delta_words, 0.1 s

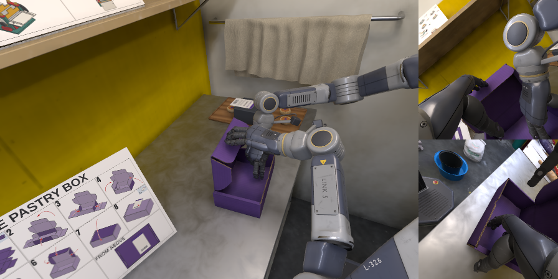R 127 609 613, 10 96 26, -42 28 -87, 88, tips 15 -5 125, 24 98 125, 6 99 125, -10 40 66, -21 39 60. L 59 457 529, -45 83 34, 66 56 -50, 96, tips 15 12 123, 21 -103 125, 4 -111 124, -13 -107 122, -28 -101 104. Base. Camera 640, -7 61 79, 99 12 0

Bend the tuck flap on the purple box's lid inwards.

R right 4 down 16 away 3 tipaway 2 tipright 3 open 6t500500500m502511501l500499500 L right 13 up 30 near 7 tipnear 6 cw 1 tipright 7t500500500i500504501m499508502r500500499l499497498 B500500500
